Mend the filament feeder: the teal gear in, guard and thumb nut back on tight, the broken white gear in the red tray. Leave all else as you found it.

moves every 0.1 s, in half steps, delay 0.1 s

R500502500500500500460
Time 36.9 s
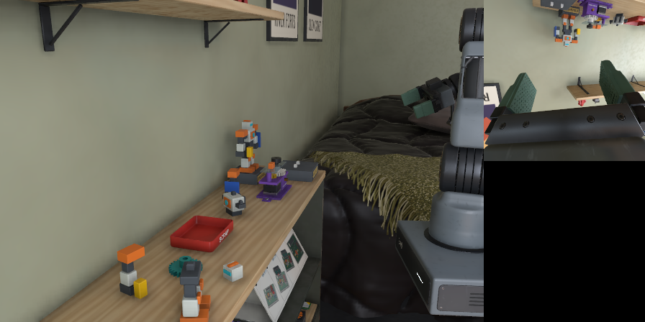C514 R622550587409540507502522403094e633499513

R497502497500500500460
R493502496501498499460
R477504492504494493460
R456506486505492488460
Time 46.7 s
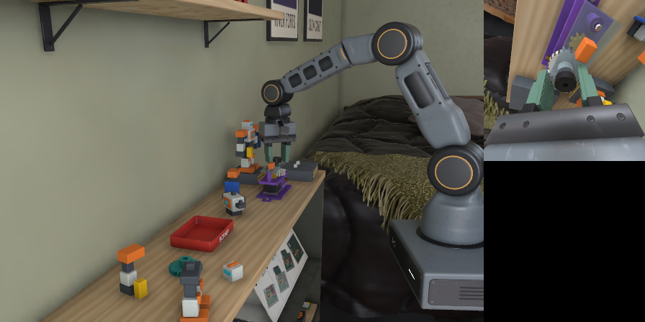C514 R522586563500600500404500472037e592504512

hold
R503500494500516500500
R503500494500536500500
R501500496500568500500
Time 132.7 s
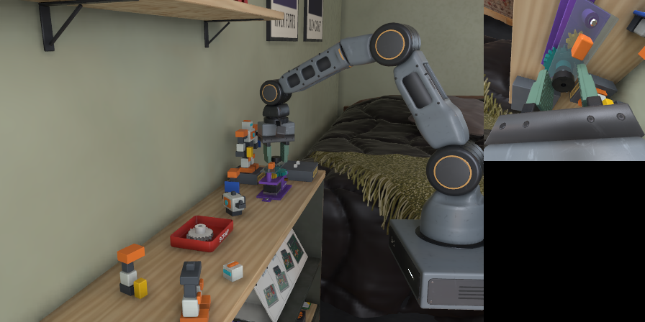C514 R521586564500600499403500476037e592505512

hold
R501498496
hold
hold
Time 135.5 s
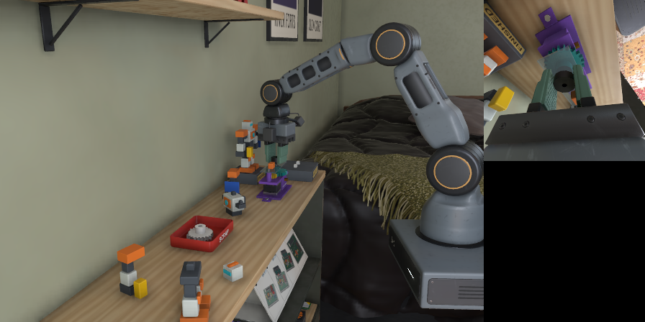C514 R521586564501600500575499434027e592505512

R500500494500580500510
R500500494501548501500
hold
hold
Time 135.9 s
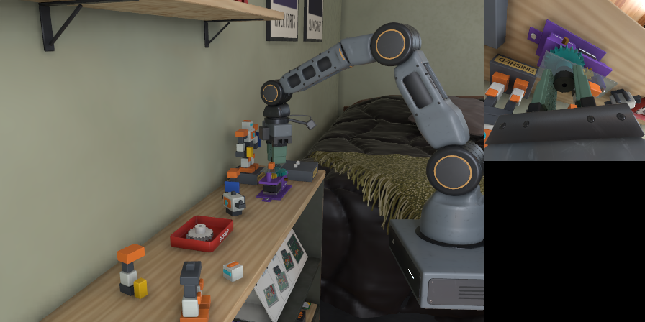C514 R521586564500600500528500404027e592505512

hold
R504500496500500500500
hold
hold
hold
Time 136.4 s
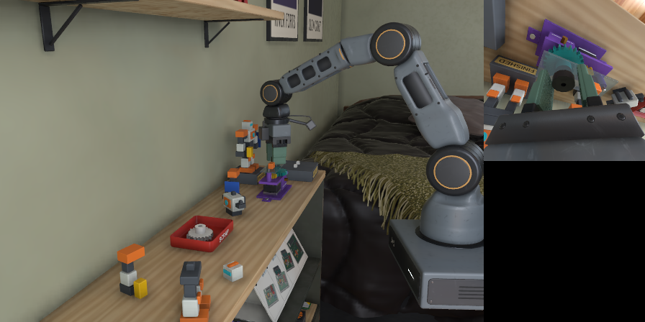C514 R521586564500600500527500404037e592505512

R501498496500484500500
R501500496500462500500
R501500496500432500500
R503500494500406500500
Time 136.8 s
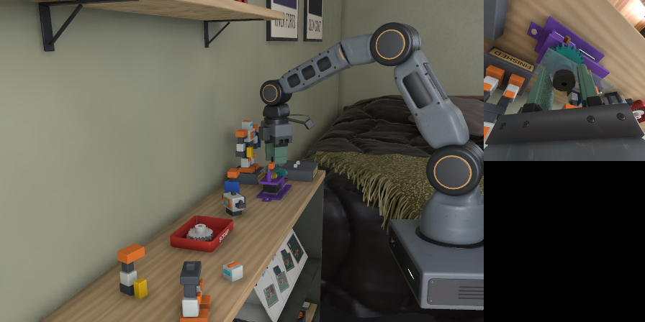C514 R521586564500600500545499411037e592505512

R504500496501392501500
R504500496501388501500
R501500496500388500500
R501500496500390500500
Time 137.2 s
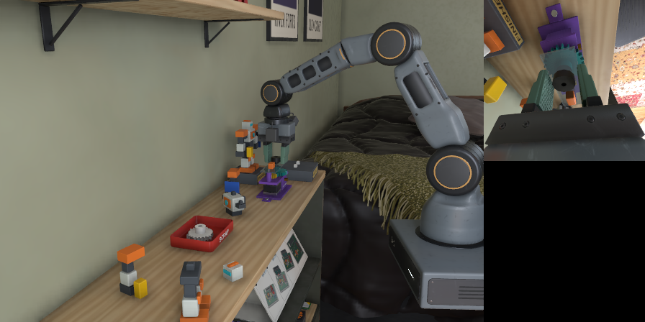C514 R521586564500600500595500470037e592504512

R501500496500390500500
R503500497501388501500
R504500496501388501500
R503500494500390500500
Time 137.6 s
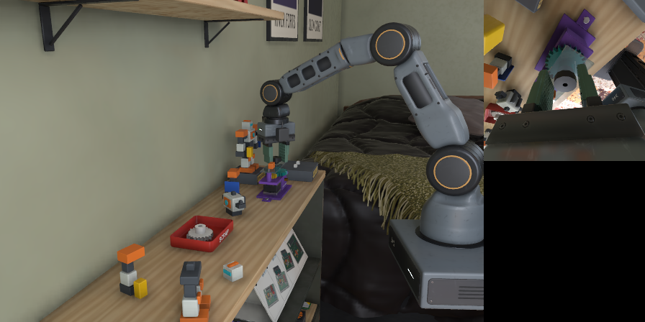C514 R521586564500600500587500549037e592505512

R501498496500390500500
R501500496501388501500
R503500497501388501500
R504500496503390500500
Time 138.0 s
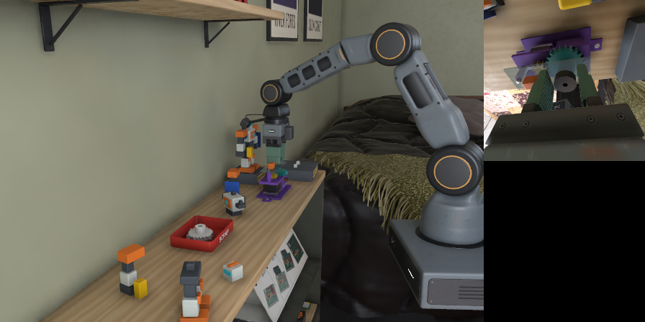C514 R521586564500600499523501597037e592505512

R503500494501390499500
R503500494500390500500
R501500496500388500500
R503500497501388501500
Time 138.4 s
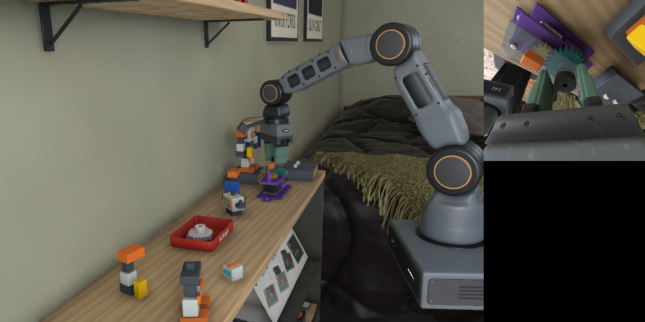C514 R521586564500600499444501583037e592505512

R501500496501390501500
R504500496500390500500
R503500494500388500500
R501500496501396501500
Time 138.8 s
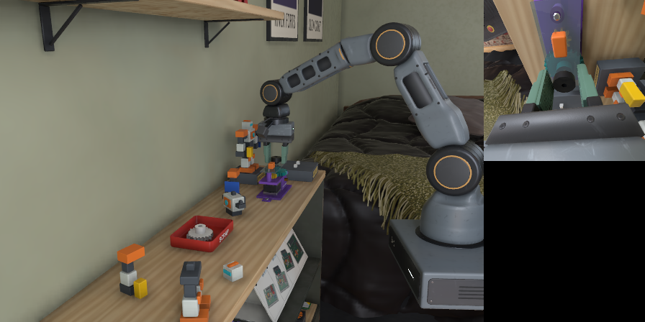C514 R521586564500600499401501515037e592505512

R501500496501436501500
R504500496500476500500
hold
R503500497500502500463
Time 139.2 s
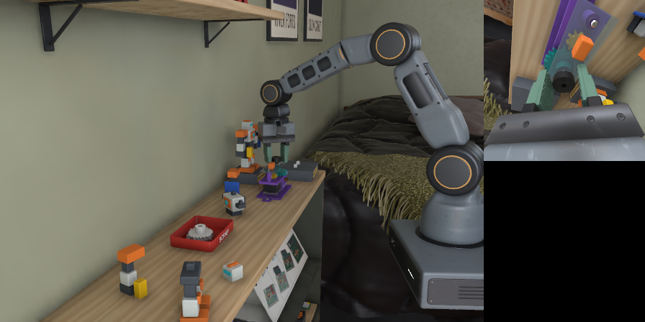C514 R521586564500600499403500476037e592505512

R501500496
hold
hold
hold
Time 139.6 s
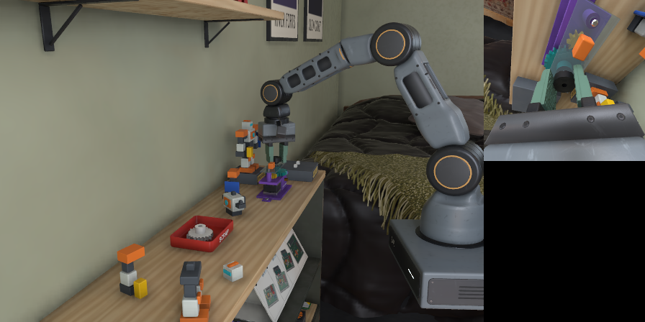C514 R521586564500600499403500477027e592505512

hold
R501500496501504501500
R501500496501532501500
R501500496500564500500
R501500496500588500500
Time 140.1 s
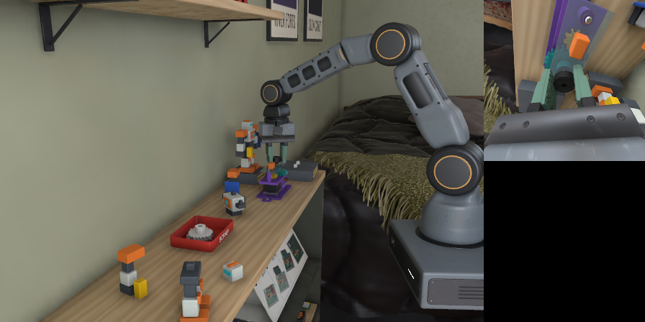C514 R521586564500600499400500500027e592505512

R501500496500602500500
R501500496500610500500
R501500496500612500500
R503500494500610500500
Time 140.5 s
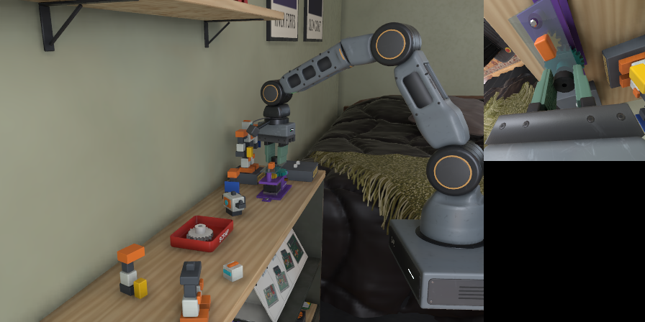C514 R521586564500600500429500571027e592505512

R503500494500610500500
R503500494499612499500
R503500494499612499500
R503500494499610499500
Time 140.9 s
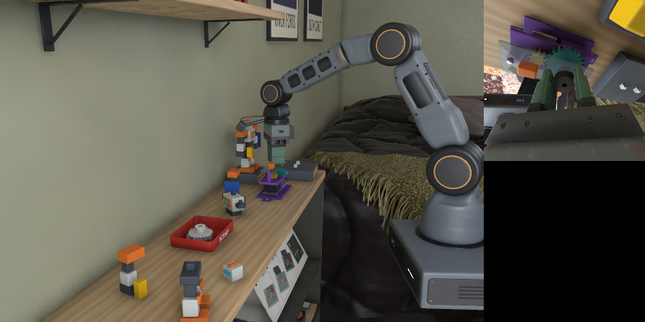C514 R521586564500600500493500600027e592505512

R503500494499610499500
R503500494500612500500
R501500493499612501500
R501500493499610501500
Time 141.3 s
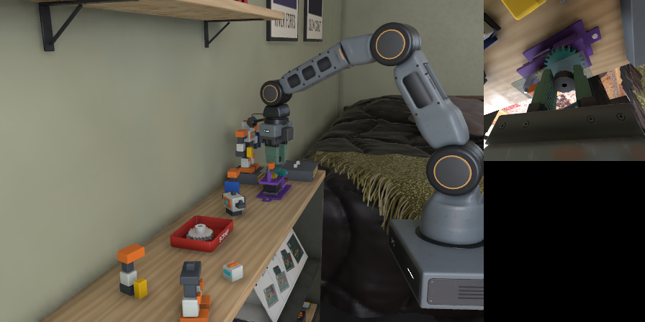C514 R521586564500600500568500573027e592505512

R501500493499610501500
R501500493499612501500
R501500493499612501500
R501500493499612501500
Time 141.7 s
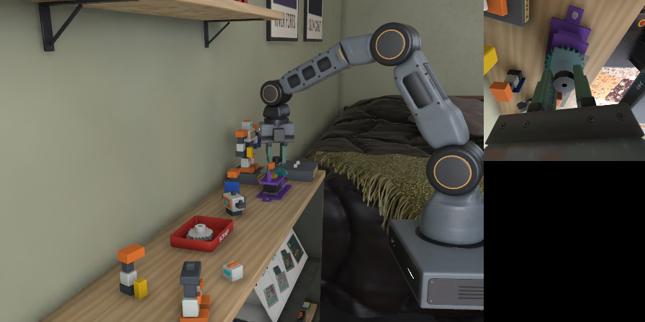C514 R521586564501600500600499500027e592505512

R501500493499610501500
R501500493499610501500
R501500493499610501500
R501500493500598500500
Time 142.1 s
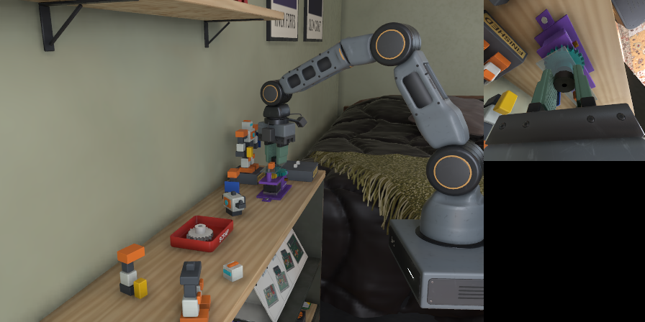C514 R521586564501600500569500427027e592505512

R501500493500580500510
R501500493499548501500
hold
R500500494500502500500
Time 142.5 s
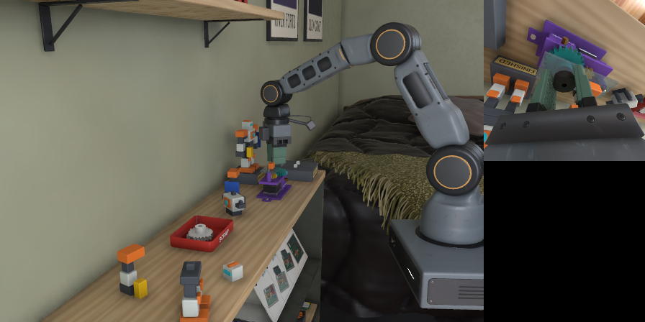C514 R521586564500600500527500404033e592505512

hold
hold
hold
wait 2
R501500499
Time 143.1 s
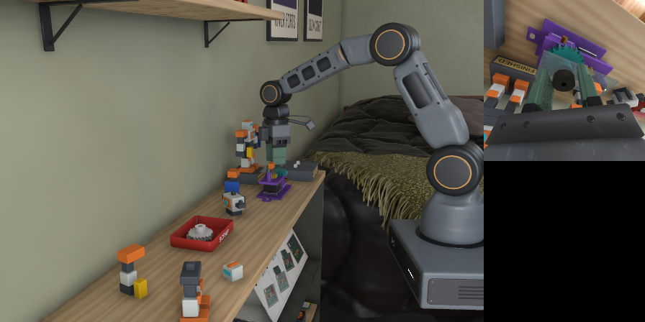C514 R521586564500600500527499404037e592505512

R501502501
R501504501
R501502499
hold
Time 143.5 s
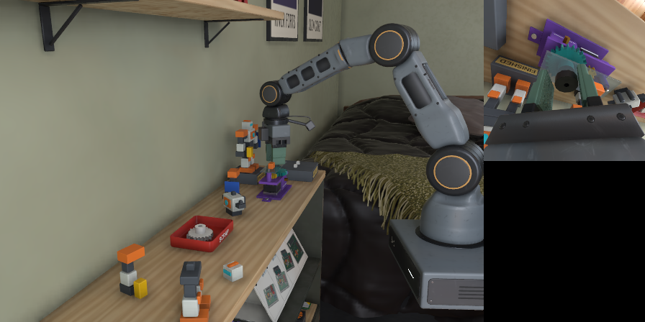C514 R521587565500600500527499404037e591505513

hold
R504498493501484501500
R505496491501462501500
R505496491501432501500
R503498494500406500500
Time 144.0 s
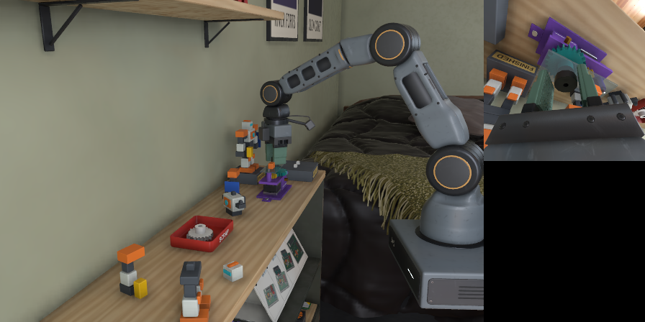C514 R521586564500600500539500408037e592505512

R501498496500392500500
R501500496501388501500
R503500497501390501500
R503500497503390500500
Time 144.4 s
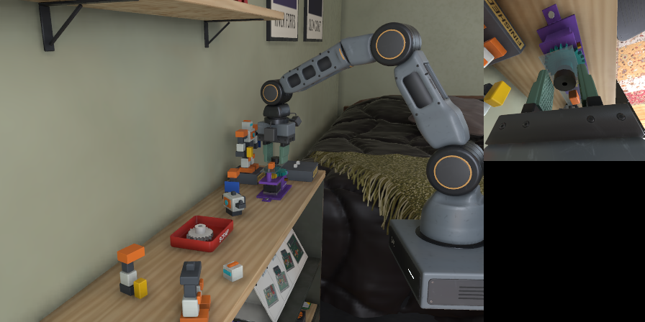C514 R521586564499600500592500460037e592505512

R503500494501388499500
R503500494501388499500
R503500494501390501500
R503500494501390501500
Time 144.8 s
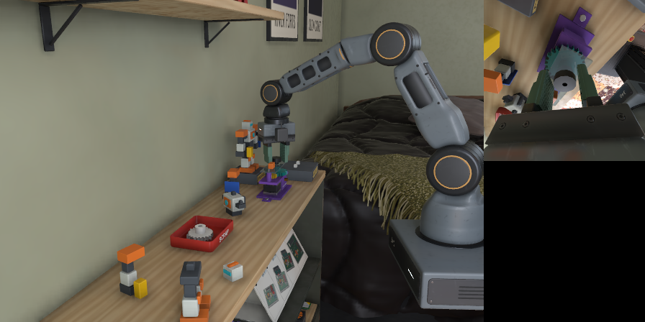C514 R521586564500600500592500540037e592505512

R503498497500390500500
R503500497501388499500
R503500497503388500500
R501500496501390501500
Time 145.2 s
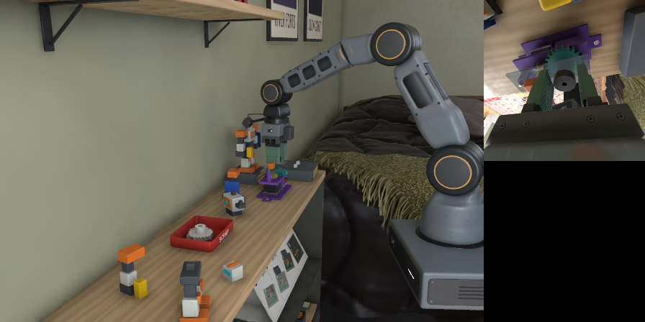C514 R521586564500600500533500594037e592505512

R501500496500390500500
R503500494501388499500
R503500494503388500500
R503500494501390501500
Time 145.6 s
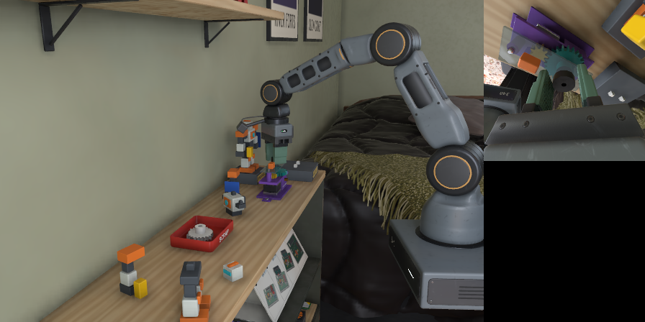C514 R521586564500600500453500588037e592505512

R504500496500390500500
R503500497500390500500
R503500497501388501500
R501500496501396501500
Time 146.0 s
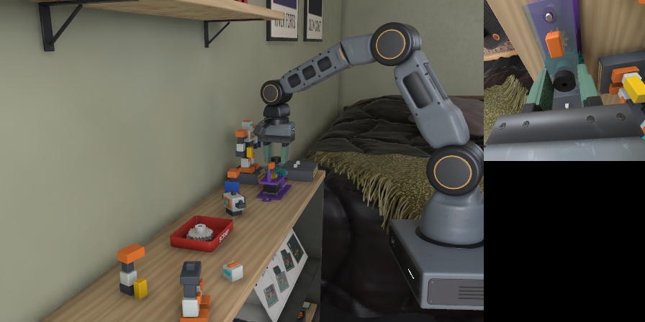C514 R521586564500600499401500516037e592505512

R501500496501434501500
hold
hold
R504498496501502499463
